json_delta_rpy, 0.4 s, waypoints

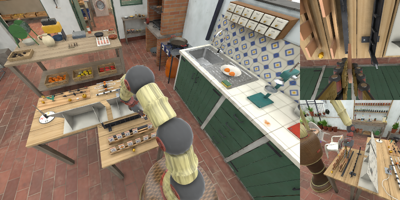R 603 -62 221, -6 -41 -91, 99 -12 -2, 7. Base. Camera 47 157 1103, 57 -30 -77, -46 -89 0

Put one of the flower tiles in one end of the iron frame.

{"arm": {"position": {"x": 84.2, "y": -57.1, "z": -11.9}, "rotation": {"roll": -0.3, "pitch": -0.4, "yaw": 0.2}, "grip": 0.00}, "base": {"forward": 0.1, "left": -0.1, "turn_left": 0.0}}
